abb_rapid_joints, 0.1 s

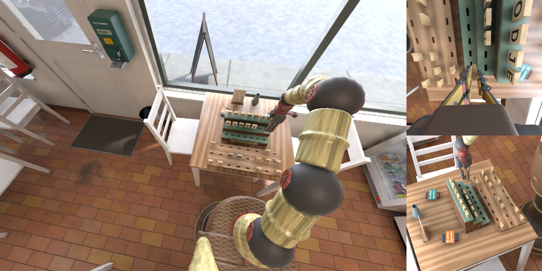R joints 12 33 25 80 0 42 -102, 659 -137 917, -1 0 -100, 100 0 -1, 11. Torso joints 282. Base. Camera 46 201 1757, 50 9 -86, 18 -98 0
MoveAbsJ [12.3,33.5,25.3,79.7,-0.3,42.0,-102.2], vmax, fine, tool0;
g_MoveTo 10.9;
Set_torso [281.6];
Set_base [0.0,0.0,0.0];

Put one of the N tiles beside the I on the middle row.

MoveAbsJ [9.5,35.6,23.5,76.2,0.1,44.9,-99.8], vmax, fine, tool0;
g_MoveTo 0.1;
